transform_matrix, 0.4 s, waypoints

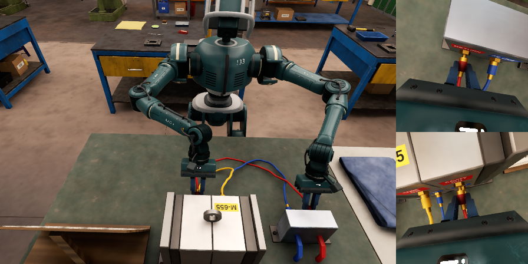R 637 -117 981, 45 -2 -89, -2 -100 1, 18. L 641 280 916, 41 -1 -91, 1 -100 2, 18. Base. Camera 1055 -124 1639, -74 1 -67, -1 100 2
right matrix: 0.893 -0.023 0.450 0.637 -0.016 -1.000 -0.018 -0.117 0.450 0.008 -0.893 0.981; gripper: 0.018
left matrix: 0.912 0.006 0.410 0.641 0.012 -1.000 -0.012 0.280 0.409 0.016 -0.912 0.916; gripper: 0.018
base: 0.000 0.000 0.000

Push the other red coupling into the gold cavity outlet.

right matrix: 0.888 -0.025 0.460 0.644 -0.019 -1.000 -0.017 -0.118 0.460 0.006 -0.888 0.982; gripper: 0.000
left matrix: 0.909 0.005 0.417 0.647 0.012 -1.000 -0.013 0.280 0.417 0.017 -0.909 0.917; gripper: 0.000
